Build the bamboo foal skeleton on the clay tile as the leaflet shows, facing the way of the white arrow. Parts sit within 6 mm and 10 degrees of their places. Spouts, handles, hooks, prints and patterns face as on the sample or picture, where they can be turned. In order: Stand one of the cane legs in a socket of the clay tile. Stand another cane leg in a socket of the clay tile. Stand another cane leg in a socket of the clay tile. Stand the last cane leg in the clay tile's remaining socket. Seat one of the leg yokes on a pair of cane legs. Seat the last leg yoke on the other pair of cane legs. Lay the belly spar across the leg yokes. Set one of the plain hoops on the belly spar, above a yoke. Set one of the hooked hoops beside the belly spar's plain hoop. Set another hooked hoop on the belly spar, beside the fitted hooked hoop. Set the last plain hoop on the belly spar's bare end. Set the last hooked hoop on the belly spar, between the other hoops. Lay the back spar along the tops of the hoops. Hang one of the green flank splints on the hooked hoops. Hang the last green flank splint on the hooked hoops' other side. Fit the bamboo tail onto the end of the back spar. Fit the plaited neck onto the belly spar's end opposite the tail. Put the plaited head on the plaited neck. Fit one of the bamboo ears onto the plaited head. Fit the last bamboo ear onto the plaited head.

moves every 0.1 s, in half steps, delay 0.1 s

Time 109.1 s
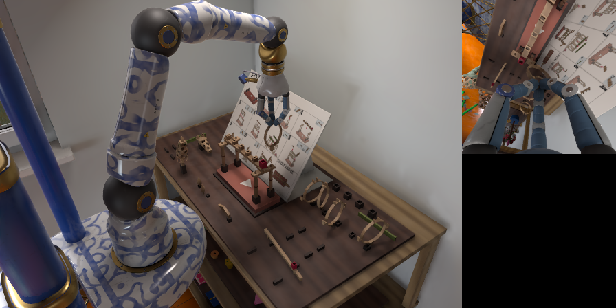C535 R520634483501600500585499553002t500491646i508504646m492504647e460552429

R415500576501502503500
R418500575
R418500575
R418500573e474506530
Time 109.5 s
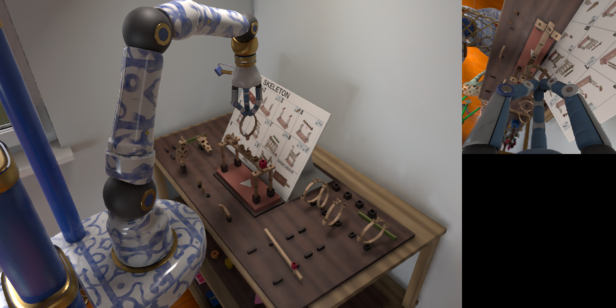C535 R502634499500600501585500552002t500491646i508504646m492504647e455552433

R428502563
R441504553
R465510531
R483512515502502501500
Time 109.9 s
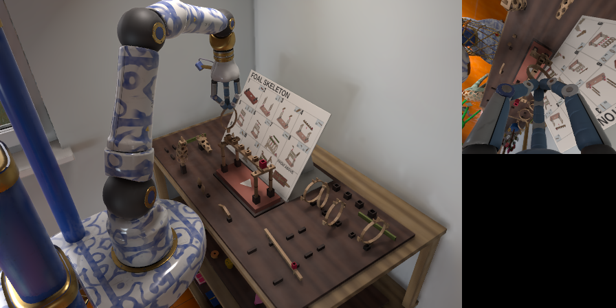C535 R488635511500600501585500552002t500491646i508504646m492504647e451553439

R494510505
R499504502
hold
hold
hold
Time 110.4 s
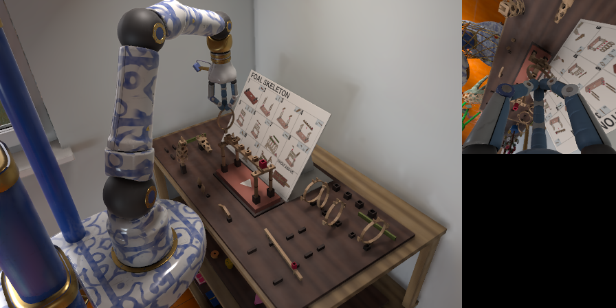C535 R487636512500600501586499551002t500491646i508504646m492504647e450554440

R500500500501500498500
R500502500501500496500
R498506499502498494500
R498508499505498491500i494496497m506496497
R498510499505500491500
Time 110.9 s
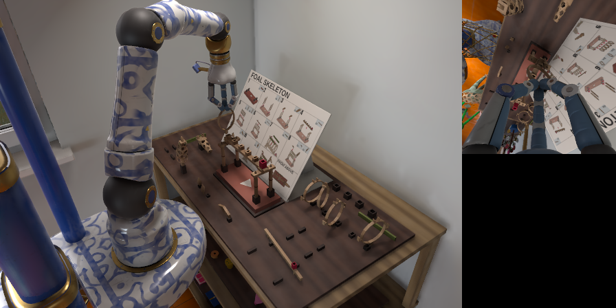C535 R487637512502600502585497552002t500491646i508504646m492504647e450554440

R500508500502500492500
R500510500502500494500
R500510500
R500510500
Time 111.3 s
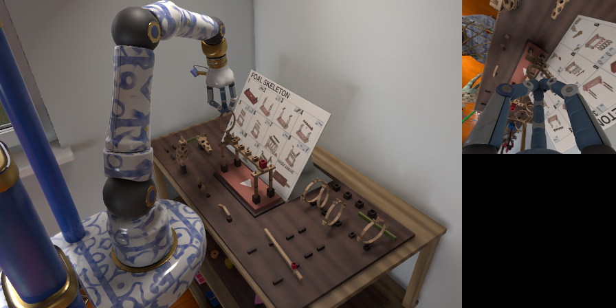C535 R486639512507600504585491552002t500491646i508504646m492504647e448553438

R500512500
R500514500
R502498501
hold
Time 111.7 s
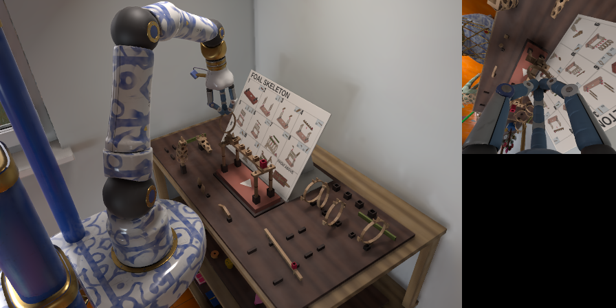C535 R486640512508600505585490552002t500491646i508504646m492504647e448553438

hold
hold
hold
hold
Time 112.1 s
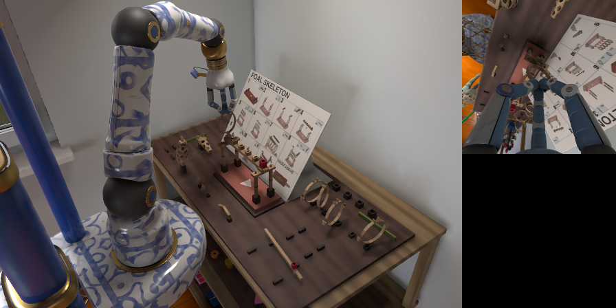C535 R487640513508600505585490552002t500491646i508504646m492504647e448553438

Rt500507497i491496495m508495495
R498502499t500508496i490495494m510494494
R498504499
R499504497t500508496
R501506498
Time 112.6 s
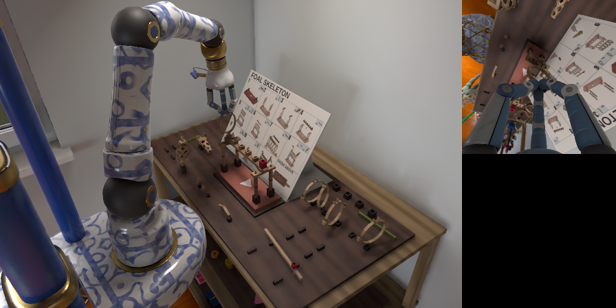C535 R486640512508600505585490552001t500491646i508504646m492503646e448553438

R502510501
R502512501
R502514501
R502500501
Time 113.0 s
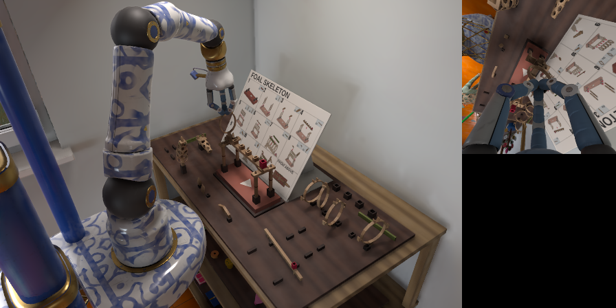C535 R486641512508600505585490552001t500491646i507504646m492503646e448553438

hold
hold
hold
R500500500
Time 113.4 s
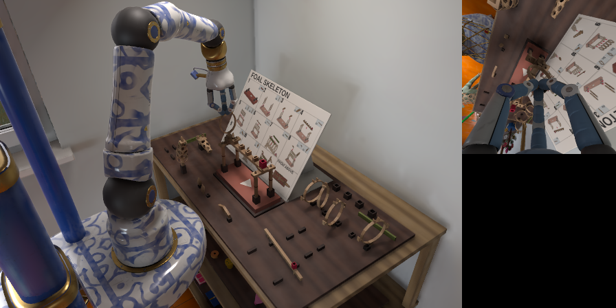C535 R486640512508600505585490552001t500491646i507503646m492503646e448553438

hold
Rt500506497i494497497m506496496
R500498500t500501499i499499499m502499499
Rt500499500i501500500m499500500
R500498500t500499500i501501500m499501500
R500498500t500498500i502501500m498501500
Rt500498500i502501500m498501500
Rt500493500i506504500m493504500
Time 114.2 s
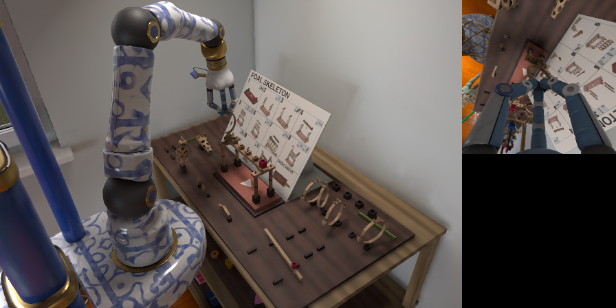C535 R486640512508600505585490552006t500488646i510505646m490504647e448553438

Ri506504500m493505500
Rt500495500
hold
Ri502501500
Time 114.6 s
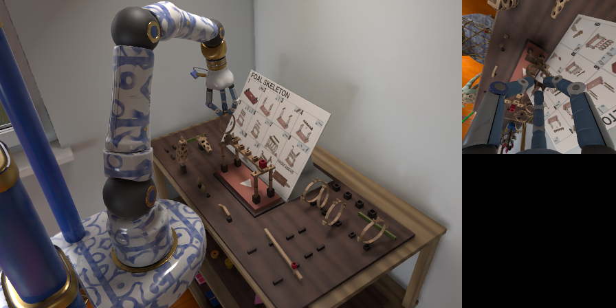C535 R486640512508600505585490552020t500482646i515508646m484509646e448553438

R500496500
R500492500
R500486500499500502500
R500482500497500503500t500504500i497499500m503498500
R500482500496500507500t500505500m504498500
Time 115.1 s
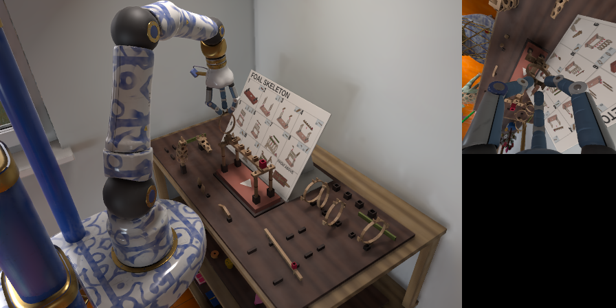C535 R486638512508600505585491552022t500481646i517509646m483509647e448552438

R500486500494500511500i496498500m504498500
R502494501494500511500t500505500i496498500m505498500
R502498501496500507500t500505500m505498500
R500500500497500503500i496498500m504498500
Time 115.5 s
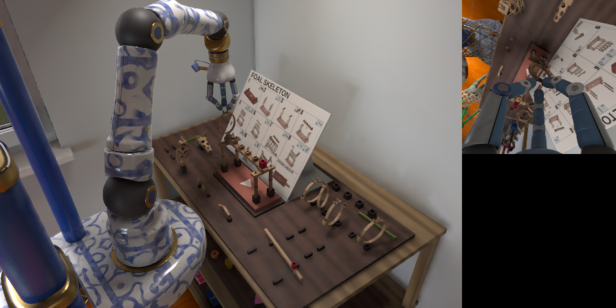C535 R486636512502600501585498552012t500487646i513507646m487507647e450554440

Rt500501500i499500500m501499499
Rt500505498i494496497m507496496
Rt500501500i498499500m501499500
Rt500503498i496498498m504498498
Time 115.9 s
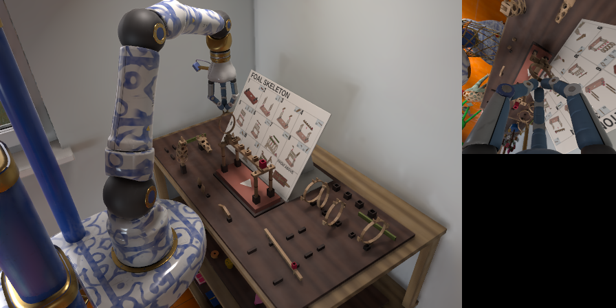C535 R486636512500600500585500552004t500491646i509506646m492505646e450554441

Rt500502499i498499499m502498499
Rt500499501i500500501m499500501
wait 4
R500502500
R500506500
R500508500
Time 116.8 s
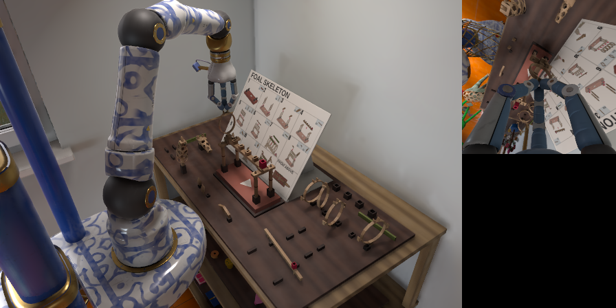C535 R486636512500600500585500552003t500491647i508505647m492505647e450554441

R500510500
R500510500
R500512500
R501512498t500499500
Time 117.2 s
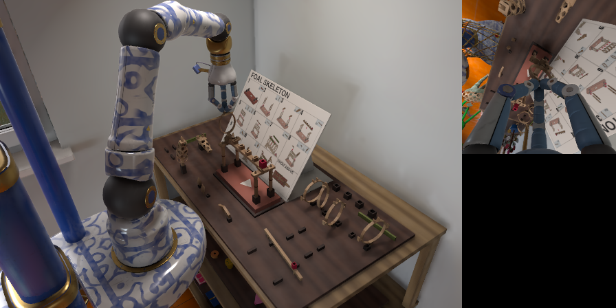C535 R486638513500600500585500552002t500491647i508505647m492505647e451555441

R500510500
R500506500
hold
Rt500501499
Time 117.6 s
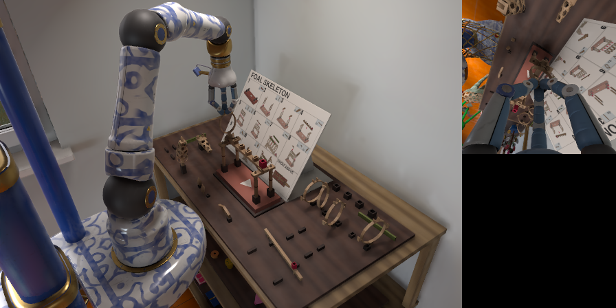C535 R486640512500600500585500552004t500490647i508505647m492505647e451555442

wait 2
Rt500502500
hold
R500502500
R502506501t500502499
hold
R500504500
hold
Ri500499500
Rt500502499
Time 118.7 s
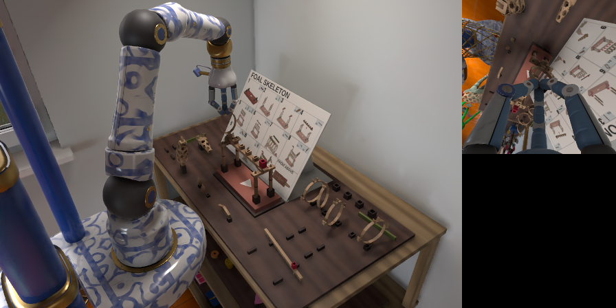C535 R486640512500600500585500552003t500490647i508505647m492505647e451555442

R500502500
R500500500
R500502500
R500506500
R500510500m501500500
R500510500
R500510500
hold
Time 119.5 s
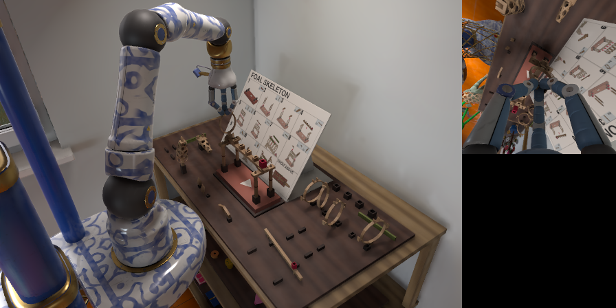C535 R486641513500600500585500552003t500490647i509504647m492505646e451555442

hold
Rt500502499i499500500
Ri498500500
R501504498t500506497i491496496m509496496
R501502498t500510495i484493491m515492491
R502502501t500513493i480490487m519490487
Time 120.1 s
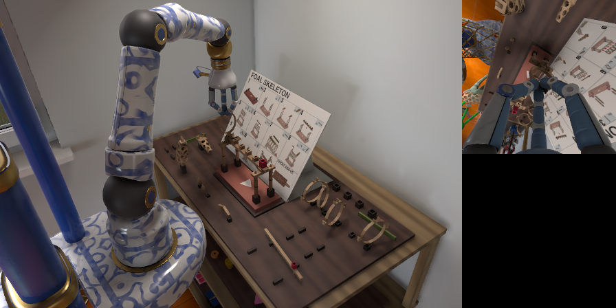C535 R486641512500600500585500552003t500491646i510504647m491504647e451555442

R503504503i481491488m518491488
R503506503
R502508501m517492489
R502512501
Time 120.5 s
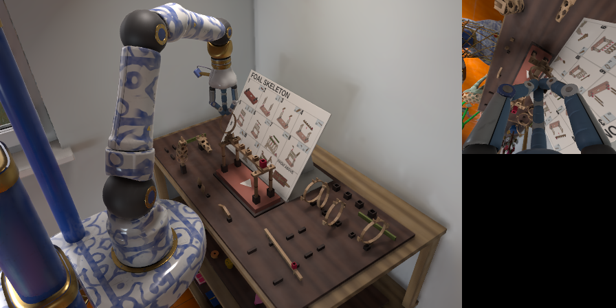C535 R487641513500600500585500552001t500492646i508503646m492503646e451555442

R502514501
R502518501
R502520501
R502518501
R502516501
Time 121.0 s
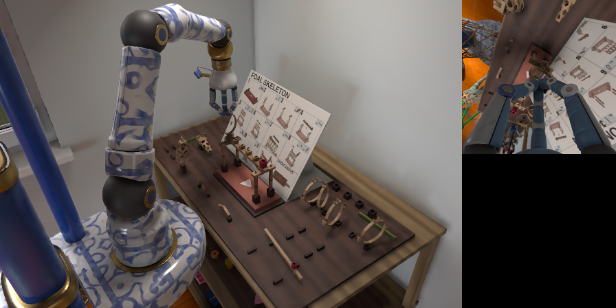C535 R487642513500600500585500552001t500492646i508503646m492503646e451555443

R502516501
R502500501
hold
hold
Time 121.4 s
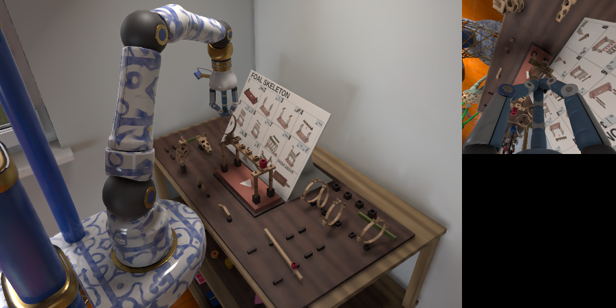C535 R487642513500600500585500552001t500492646i508503646m493503646e451555443

hold
R500502500
hold
Rt500511494i485493491m514493491
Rt500505498i494497497m506497497
R500500500t500499500i501500500m499500500
Rt500499500i501501500m499501500
R500500500t500498500i501501500m499501500
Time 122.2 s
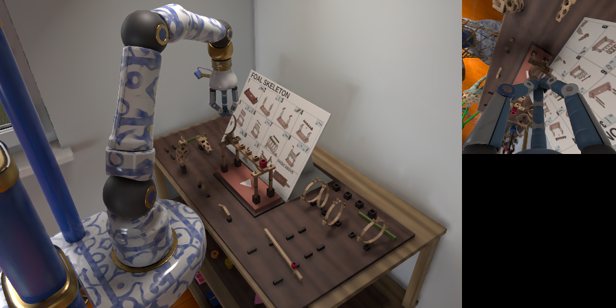C535 R487642513500600500585500552004t500490647i510503647m491503646e451555443

Ri501501500m498501500
Rt500496500i503503500m496502500
Rt500493499i507506499m492505500
Rt500493500i506505500
Ri504503500m496504501
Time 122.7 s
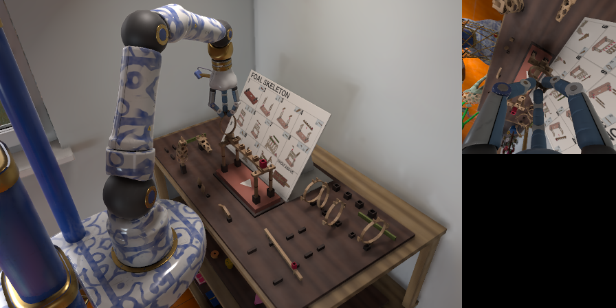C535 R487642513500600500585500552015t500484646i514507646m486507646e451555443

R500498500m499502501
R500494500
R501488498
R506472494
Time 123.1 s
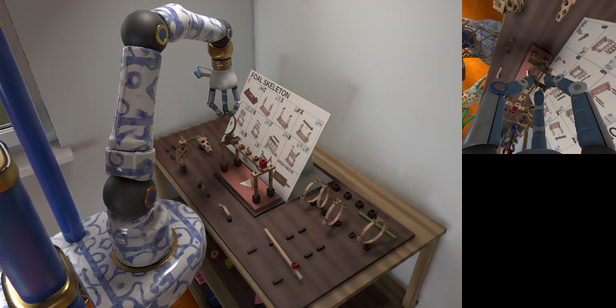C535 R487642513500600500585500552022t500481647i517509646m483510647e451555443

R513454485
R530450470500498500500
R549454452500496500500
R566470437499496502500
